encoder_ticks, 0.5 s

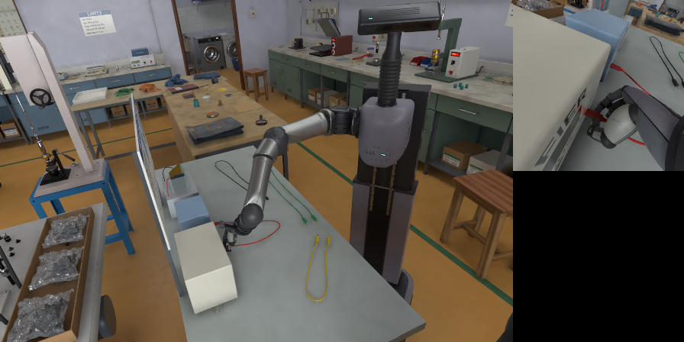R joints 93 36 49 61 77 73 -5, 595 -372 856, 49 -18 -85, -63 -75 -20, 1, tips 12 28 90, 16 46 93, 6 37 53, -8 37 47. Torso joints 793. Base. Camera 1167 213 1606, -71 -51 -49, -54 84 -10
3112,2460,2608,2738,2926,2884,1990,1,12,28,90,16,46,93,6,37,53,-8,37,47,793,0,0,2048

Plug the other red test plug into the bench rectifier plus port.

3119,2463,2606,2756,2923,2890,2000,0,18,50,76,21,24,74,6,37,53,-8,36,47,793,0,0,2048
